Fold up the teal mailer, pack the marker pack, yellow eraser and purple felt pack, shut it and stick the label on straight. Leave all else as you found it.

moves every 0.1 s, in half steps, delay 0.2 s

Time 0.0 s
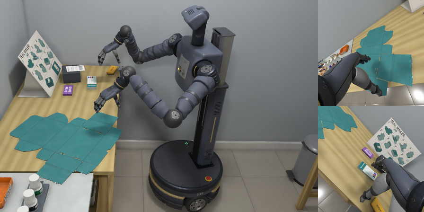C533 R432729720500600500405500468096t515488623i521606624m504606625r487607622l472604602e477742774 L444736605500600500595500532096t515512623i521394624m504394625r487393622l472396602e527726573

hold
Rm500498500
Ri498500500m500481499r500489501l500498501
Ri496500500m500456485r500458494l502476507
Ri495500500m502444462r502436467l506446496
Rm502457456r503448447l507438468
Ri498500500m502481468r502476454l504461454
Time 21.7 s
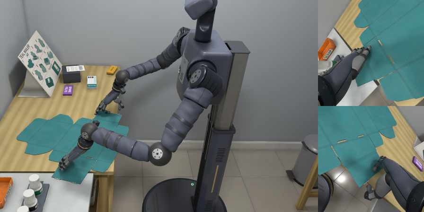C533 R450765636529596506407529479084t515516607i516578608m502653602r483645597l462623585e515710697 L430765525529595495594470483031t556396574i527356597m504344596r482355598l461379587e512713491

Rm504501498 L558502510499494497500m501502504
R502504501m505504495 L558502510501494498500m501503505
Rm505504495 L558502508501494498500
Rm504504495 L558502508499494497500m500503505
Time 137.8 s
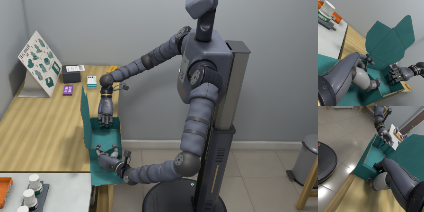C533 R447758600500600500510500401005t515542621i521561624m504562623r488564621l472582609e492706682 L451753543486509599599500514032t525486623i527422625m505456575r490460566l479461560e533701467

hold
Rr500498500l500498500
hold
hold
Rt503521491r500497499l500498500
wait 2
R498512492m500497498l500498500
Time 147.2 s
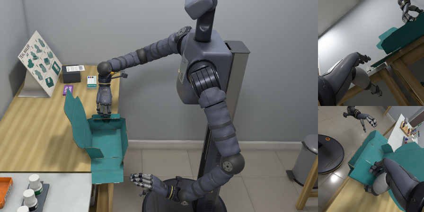C533 R445742604498598520511520403040t515519624i521574625m504574625r487574622l472576609e483697682 L489776510407537506536593497096t515512623i521395625m504394625r487393622l472399604e582716490

R500468500t500477500i500534496m500523500r500524500l500521496 L508448510506510487500
R500462500t500478499i500526496m500523500r500522500l501517494 L512424518510516482500e529426433
R503456502t500484499i500510500m500517500 L513408521509520480500e519410421
R507448507500502500500t500491499i500498502r500509499l500507496 L510404524510522478500e508402421
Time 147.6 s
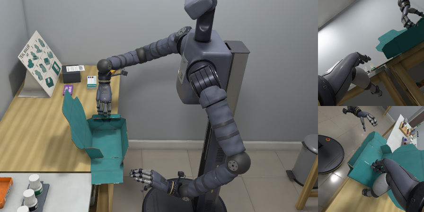C533 R445737604498598521511521403082t515501625i521602624m504594626r487593622l472595607e483696682 L490769512410543512543590498096t515512623i521395625m504394625r487393622l473399604e586711484

R513452506499512502500t500496499i500497502l499504498 L502410526510522475500
R518470502499524502500 L488424525508522474500
R521486497500532500500 L474438524505520472500
R523496494498536499500 L467452521501518469500
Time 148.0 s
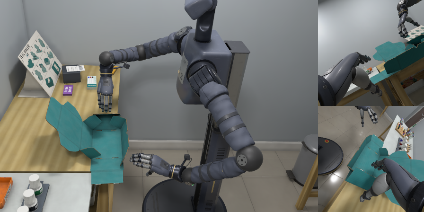C533 R447727605498598520505520402096t515488623i521606624m504607626r487606622l472602603e482693684 L492750517423557529558581495096t515512623i521395625m504394625r487393622l473399604e588690468

R523500491497536501500 L462464520500518471500
R523500491499536502500 L460470519499518473500
R524500490499538502500 L464474517500516476500
R522500488499538502500 L475480512501512481500
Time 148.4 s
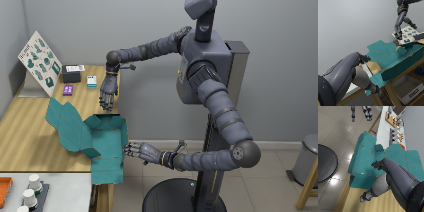C533 R452726604503598519479519404096t515488623i521606624m504607626r487606621l472604602e485694687 L486741522442571539573567487096t515512623i521395625m504394625r487393622l473399604e580678458

R521500487497538501500 L486488507500506490500
R522500486497538501500 L493494503
R522500486499538502500 L499498502500500500500
R520500485499538502500 L500500500
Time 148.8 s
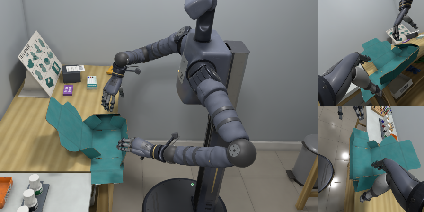C533 R457726601508598516453518414096t515488623i521606624m504607626r487606621l472604602e487697687 L481737525454578543580558481096t515512623i521395625m504394625r487393622l473399604e575675455

R517500482497538501500
R517500482497536501500
R517500482499536502500
R515500481499538502500
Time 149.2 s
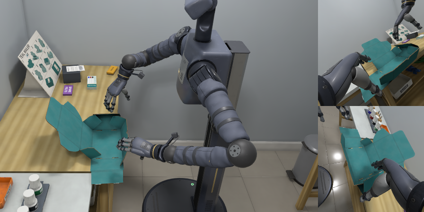C533 R461726597511599512430516430096t515488623i521606624m504607625r487606621l472604602e488701684 L481737525454578543579558481096t515512623i521395625m504394625r487393622l473399604e576675456

R513500480499538502500
R512500482500536500500
R510500485500530500500
R506500487499522502500
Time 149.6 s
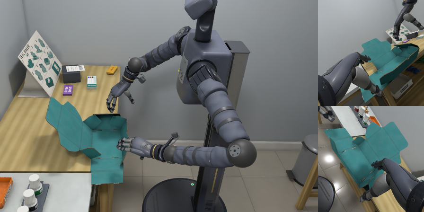C533 R464726593512599507413514452096t515488623i521606624m504607625r487606621l472604602e488706677 L481737525454578543579558481096t515512623i521395625m504394625r487393622l473399604e576675456

R503500492499514502500
R502500497500506500500
hold
hold
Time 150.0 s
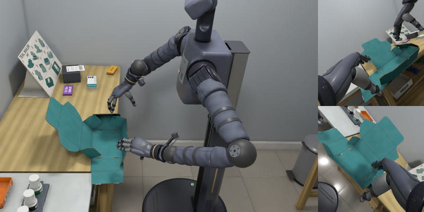C533 R465726591513599505407513466096t515488623i521606624m504607625r487606621l472604602e488709671 L481737525454578543579558481096t515512623i521395625m504394625r487393622l473399604e576675456

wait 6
R503500502e497494505
R505498503
hold
hold
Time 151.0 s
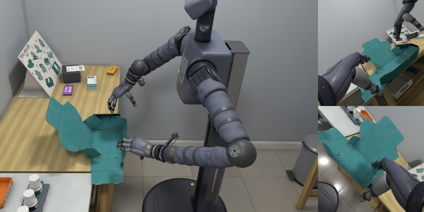C533 R466726591513599505407514466096t515488623i521606624m504607625r487606621l472604602e487709671 L481737525454578543579558481096t515512623i521395625m504394625r487393622l473399604e576675456

hold
R499510494502504494500
R498522489503510488500
R493536481505516479500
R492548476505520475500
